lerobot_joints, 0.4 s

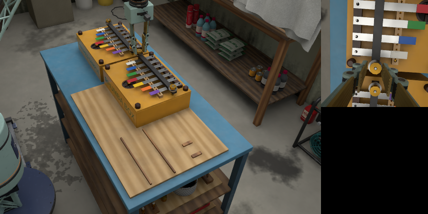R joints -2 34 88 0 58 96, 855 27 186, 0 0 -100, -100 7 0, 39. Torso joints 17. Base. Camera 206 -1215 1072, 39 62 -68, 86 -51 3
{"j1.pos": -2.0, "j2.pos": 34.3, "j3.pos": 88.0, "j4.pos": -0.1, "j5.pos": 57.7, "j6.pos": 96.2, "grip.pos": 22, "t1.pos": 16.8, "forward.pos": 0.0, "left.pos": 0.0, "turn_left.pos": 0.0}

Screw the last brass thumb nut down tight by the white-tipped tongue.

{"j1.pos": -1.9, "j2.pos": 34.2, "j3.pos": 88.1, "j4.pos": -0.1, "j5.pos": 57.6, "j6.pos": 58.1, "grip.pos": 22, "t1.pos": 16.8, "forward.pos": 0.0, "left.pos": 0.2, "turn_left.pos": 0.0}
